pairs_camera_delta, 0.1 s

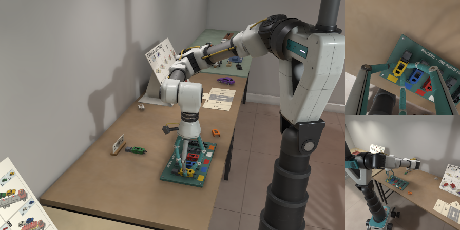R 50 198 1314, -3 91 42, 26 -40 88, 27, tips 0 -24 199, 15 10 200, -15 10 200. Base. Camera 746, 3 -91 -41

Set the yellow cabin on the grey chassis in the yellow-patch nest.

position x=+0 y=+0 z=+0 grip=-15 thumb thumb_x=+0 thumb_y=+6 thumb_z=-3 index index_x=+0 index_y=-4 index_z=-2 middle middle_x=+0 middle_y=-4 middle_z=-2 | base forward=+0 left=+0 turn_left=+0.0
